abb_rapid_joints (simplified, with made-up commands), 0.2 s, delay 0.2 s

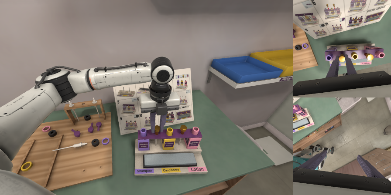R joints 17 116 10 112 -55 104 -155, 297 -412 387, 0 0 -100, 0 -100 0, 128. L joints 80 35 -77 100 83 -98 97, 461 143 161, 0 0 -100, 55 -84 0, 24. Torso joints 396. Base. Head 26 38. Camera 147 38 578, 71 34 -62, 44 -90 0
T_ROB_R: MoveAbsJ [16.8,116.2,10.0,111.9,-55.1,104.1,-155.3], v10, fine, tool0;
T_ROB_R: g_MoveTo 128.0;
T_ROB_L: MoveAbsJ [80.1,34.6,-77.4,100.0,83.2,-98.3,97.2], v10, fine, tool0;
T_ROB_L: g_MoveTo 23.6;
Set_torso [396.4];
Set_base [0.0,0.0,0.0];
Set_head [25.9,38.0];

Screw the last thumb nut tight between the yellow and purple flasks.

T_ROB_R: MoveAbsJ [16.9,116.0,9.7,112.1,-55.4,104.0,-155.2], v10, fine, tool0;
T_ROB_L: MoveAbsJ [80.5,34.6,-78.3,100.0,83.3,-97.6,47.7], v20, fine, tool0;
T_ROB_L: g_MoveTo 8.6;
Set_torso [398.8];
Set_base [0.0,-0.1,0.0];
